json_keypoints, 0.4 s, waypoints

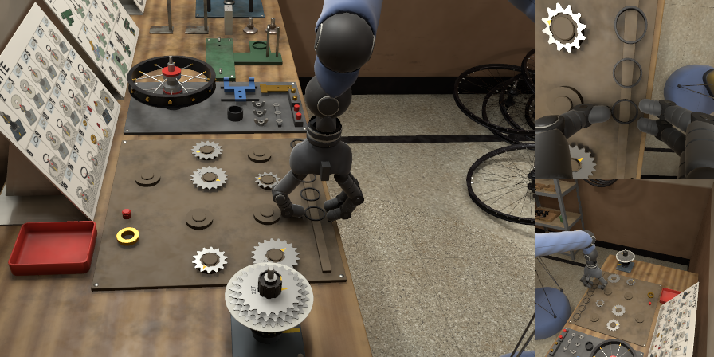R 478 -571 8, -1 1 -100, -76 64 1, 39, tips 0 -32 159, 15 30 160, -15 30 160. Base. Camera 1137 -88 728, -58 -53 -62, -70 71 4
{"arm": {"points": [478.9, -572.0, 127.7, 500.5, -590.3, 7.3, 455.2, -552.1, 8.0], "thumb": [0.0, -31.9, 158.5], "index": [15.2, 29.6, 160.1], "middle": [-15.2, 30.0, 159.7]}, "base": [0.0, 0.0, 0.000]}

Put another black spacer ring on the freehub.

{"arm": {"points": [479.0, -572.1, 127.7, 496.6, -587.1, 7.4, 459.3, -555.6, 7.9], "thumb": [0.0, -26.9, 158.5], "index": [15.2, 24.6, 160.1], "middle": [-15.2, 24.5, 159.7]}}
